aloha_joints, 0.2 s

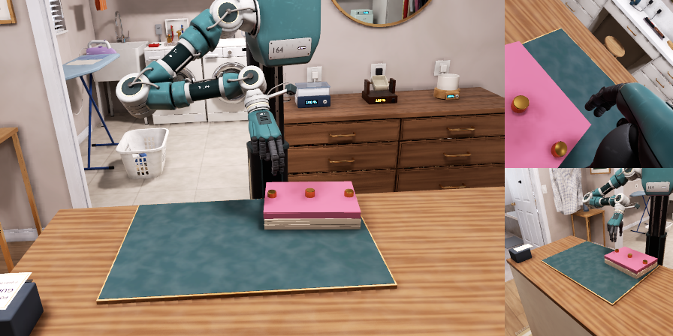R joints 21 57 -56 143 13 -86 72, 364 -132 1043, 1 1 -100, 100 -3 0, 80, tips 14 -1 124, 24 94 125, 6 94 125, -10 40 66, -22 39 60. Torso joints 884. Base. Camera 1405 -462 1495, -89 24 -39, 27 96 -4
[0.370, 0.996, -0.975, 2.489, 0.223, -1.494, 1.265, 0.83, 0.014, -0.001, 0.124, 0.024, 0.094, 0.125, 0.006, 0.094, 0.125, -0.010, 0.040, 0.066, -0.022, 0.039, 0.060, 0.884, 0.000, 0.000, 0.000]

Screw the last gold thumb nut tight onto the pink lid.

[0.388, 0.993, -0.963, 2.500, 0.249, -1.515, 1.259, 0.84, 0.014, -0.001, 0.124, 0.024, 0.095, 0.125, 0.006, 0.094, 0.125, -0.010, 0.040, 0.066, -0.021, 0.039, 0.059, 0.884, 0.000, 0.000, 0.000]
